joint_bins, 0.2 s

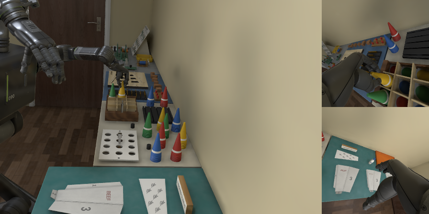R joints 143 63 -82 104 -86 108 -131, 400 -320 435, 0 0 -100, 99 -15 0, 96, tips 15 -12 123, 21 106 124, 4 106 125, -13 107 122, -28 104 102. L joints 135 101 -121 122 47 -93 77, 371 550 134, 3 7 -100, -50 -86 -8, 12, tips 15 -32 124, 24 -58 126, 6 -59 126, -10 -43 56, -22 -42 51. Torso joints 212. Base. Camera 819 -1018 680, -12 92 -38, 98 17 10

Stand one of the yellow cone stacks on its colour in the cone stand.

128 128 128 128 128 128 128 255 128 128 128 128 128 128 128 128 128 128 128 128 128 128 128 124 129 125 128 125 133 131 0 128 128 128 128 128 128 128 128 128 128 128 128 128 128 128 128 128 128 128
